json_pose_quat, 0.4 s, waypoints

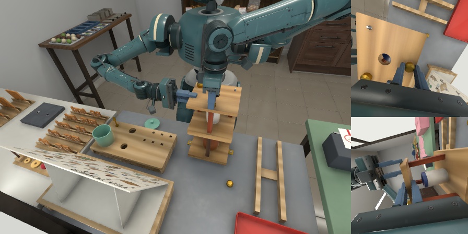R 354 13 1018, 1 100 0, 0 0 -100, 12. L 393 84 1041, 0 0 -100, 100 4 0, 25. Base. Camera 851 144 1418, -66 -28 -69, -32 94 -7
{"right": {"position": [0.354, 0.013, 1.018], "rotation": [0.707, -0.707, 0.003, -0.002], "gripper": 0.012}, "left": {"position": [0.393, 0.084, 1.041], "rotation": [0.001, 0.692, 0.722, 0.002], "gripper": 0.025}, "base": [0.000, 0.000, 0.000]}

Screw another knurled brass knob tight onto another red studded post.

{"right": {"position": [0.354, 0.012, 1.017], "rotation": [0.706, -0.709, 0.003, -0.001], "gripper": 0.000}, "left": {"position": [0.393, 0.084, 1.038], "rotation": [-0.001, 0.931, 0.365, 0.001], "gripper": 0.014}, "base": [0.000, 0.000, -0.001]}
